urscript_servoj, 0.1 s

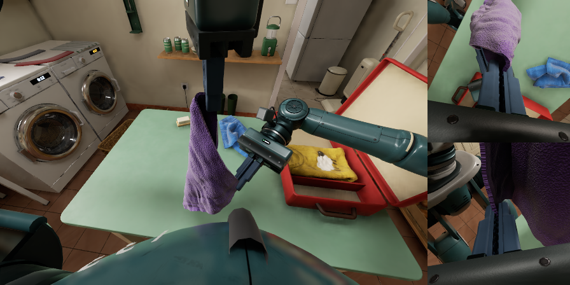R joints 75 35 -85 101 144 -79 -86, 295 -12 195, -74 54 -40, 59 81 0, 3. L joints 122 23 -78 106 126 -104 -159, 308 44 386, 0 1 -100, 94 35 1, 3. Torso joints 378. Base. Head 9 46. Camera 109 12 507, 69 10 -72, 15 -99 0
servoj([1.3101, 0.6084, -1.4776, 1.7605, 2.5093, -1.3772, -1.4986]) # right
rq_move(249) # right
servoj([2.1372, 0.3976, -1.3626, 1.8483, 2.2051, -1.8121, -2.7712]) # left
rq_move(249) # left
set_torso([0.378])
set_base([0.000, 0.000, 0.0000])
set_head([0.1493, 0.7999])

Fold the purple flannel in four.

servoj([1.3210, 0.6309, -1.4778, 1.7855, 2.4957, -1.3544, -1.4764]) # right
rq_move(252) # right
servoj([2.1518, 0.4052, -1.3807, 1.8496, 2.2136, -1.8015, -2.6983]) # left
rq_move(255) # left
